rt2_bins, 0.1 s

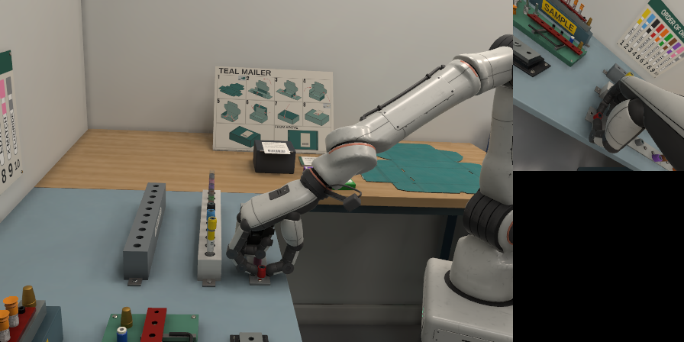R 507 366 7, 7 2 -100, 92 39 7, 2, tips 24 49 155, 25 83 158, 9 62 105, -14 57 94, -30 55 85. Camera 268 1184 514, 29 -90 -33, -95 -32 6

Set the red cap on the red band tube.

0 128 128 128 128 128 128 254 129 130 127 129 126 127 128 128 127 128 129 127 127 128 126
